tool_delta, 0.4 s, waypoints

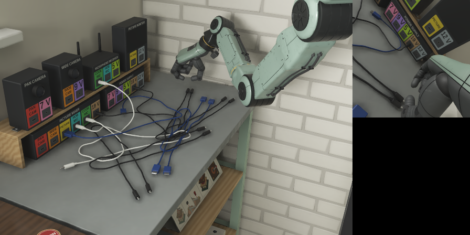R 62 656 1591, 5 98 20, -98 0 21, 11, tips 23 35 129, 23 78 131, 8 52 90, -14 49 80. Base. Camera 707, 1 46 89, 100 -2 0

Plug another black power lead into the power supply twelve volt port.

R503501503500500500499t499500500i500500500m500500500r500500500 B500500500
